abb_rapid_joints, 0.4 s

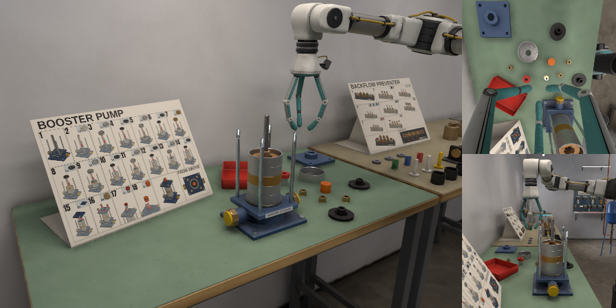R joints 101 24 -86 103 98 -95 -66, 565 -2 203, 0 0 -100, -82 57 0, 35, tips 0 -24 199, 21 12 199, -21 12 199. Torso joints 318. Camera -149 811 458, 75 -58 -31, -61 -79 1
MoveAbsJ [101.4,23.9,-86.2,102.9,98.3,-95.3,-65.5], vmax, fine, tool0;
g_MoveTo 35.2;
Set_thumb [0.0,-24.5,198.9];
Set_index [20.5,12.0,198.7];
Set_middle [-20.6,11.8,198.5];
Set_torso [318.2];

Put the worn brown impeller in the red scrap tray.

MoveAbsJ [107.3,11.6,-82.6,96.8,104.5,-98.4,-57.9], vmax, fine, tool0;
g_MoveTo 30.7;
Set_thumb [0.0,-22.1,199.5];
Set_index [18.6,11.2,199.3];
Set_middle [-18.5,11.1,199.2];
Set_torso [316.2];
